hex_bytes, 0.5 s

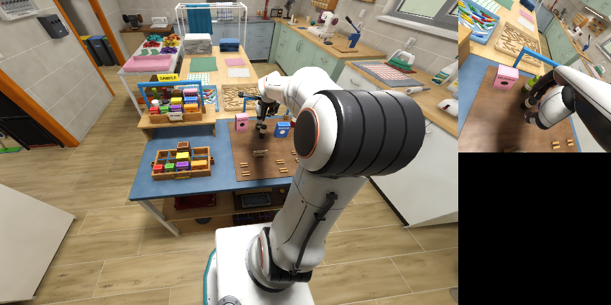R 168 521 664, 0 100 0, 28 0 96, 44, tips 21 34 177, 34 99 178, 9 99 178, -14 57 94, -31 56 84. Base. Camera 686, 0 76 65, 100 0 0

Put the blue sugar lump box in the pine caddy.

3ECAD482F7F88034FFAD1800800800800800800800800800800800800800800800800800800
